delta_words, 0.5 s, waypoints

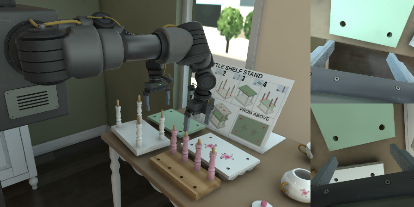R 176 506 990, -7 99 10, 80 0 60, 110. L 17 507 1202, 7 99 -10, -80 0 -60, 110. Base. Camera 567, 0 38 92, 100 -1 0

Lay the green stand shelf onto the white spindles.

R down 28 away 1 ccw 1 L down 27 near 2 tipaway 0 B500500500
